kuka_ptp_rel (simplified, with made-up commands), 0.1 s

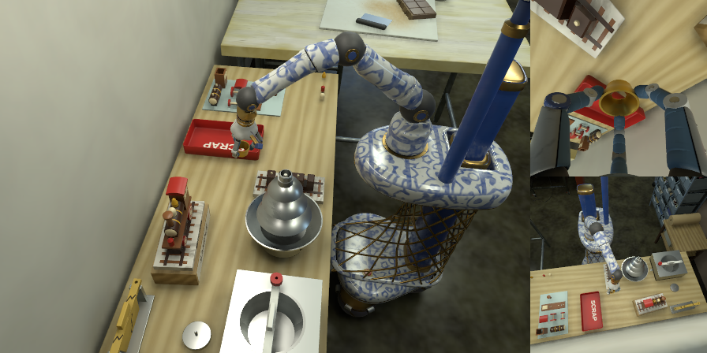R joints -9 44 10 77 -23 55 17, 635 101 182, 15 -16 -97, 97 21 12, 49, tips 0 -32 145, 28 17 146, -28 18 146. Torso joints 584. Base. Camera 400 1153 1212, 10 -66 -74, -99 -14 -1

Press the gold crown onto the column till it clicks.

PTP_REL {A1 -0.87, A2 -3.71, A3 0.99, A4 3.11, A5 0.15, A6 0.52, A7 -0.57}
GRIP(34.9)
